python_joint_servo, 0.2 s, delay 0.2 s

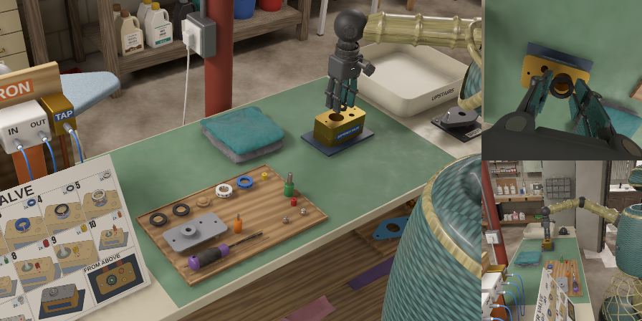R joints 112 60 72 104 101 89 -137, 723 -368 132, 0 0 -100, 4 100 0, 40. Torso joints 522. Base. Camera -243 816 1043, 61 -52 -60, -63 -77 3
arm.servo_j([1.958, 1.055, 1.252, 1.811, 1.756, 1.554, -2.383])
arm.gripper.move(0.040)
torso.move(0.522)
base.move(0.000, 0.000, 0.000)

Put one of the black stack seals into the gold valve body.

arm.servo_j([1.957, 1.055, 1.251, 1.812, 1.754, 1.551, -2.382])
arm.gripper.move(0.036)
